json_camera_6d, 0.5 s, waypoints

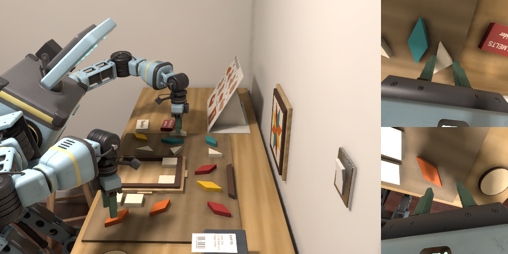R -234 236 1252, 1 92 39, 49 33 -81, 52. L -51 6 1869, 1 92 39, 9 -39 92, 37. Base. Camera 1600, -1 -92 -39
{"right": {"position": [-0.234, 0.236, 1.252], "rotation": [0.873, -0.200, 0.444, 0.487, 0.335, -0.807], "gripper": 0.052}, "left": {"position": [-0.051, 0.006, 1.869], "rotation": [-0.996, -0.031, 0.087, 0.092, -0.388, 0.917], "gripper": 0.037}, "base": [0.000, 0.000, 0.000]}

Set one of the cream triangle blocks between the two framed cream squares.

{"right": {"position": [-0.234, 0.236, 1.251], "rotation": [0.873, -0.200, 0.444, 0.487, 0.335, -0.807], "gripper": 0.052}, "left": {"position": [-0.057, 0.013, 1.788], "rotation": [-0.962, 0.110, -0.248, -0.272, -0.373, 0.887], "gripper": 0.029}, "base": [0.000, 0.000, 0.000]}
